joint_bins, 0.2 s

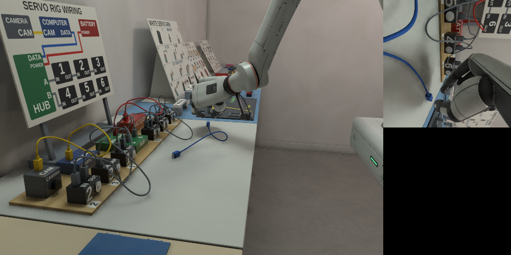R joints 30 36 120 25 -46 -61, 603 -398 57, 12 -81 -58, 99 14 0, 3, tips 30 45 177, 30 86 178, 8 53 98, -14 52 85, -30 52 79. Torso joints 584. Base. Camera 402 775 344, 21 -94 -28, -98 -22 1

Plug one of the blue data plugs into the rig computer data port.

128 144 124 133 102 129 5 128 128 128 128 128 128 128 128 128 128 128 128 128 128 128 128 128 128 128
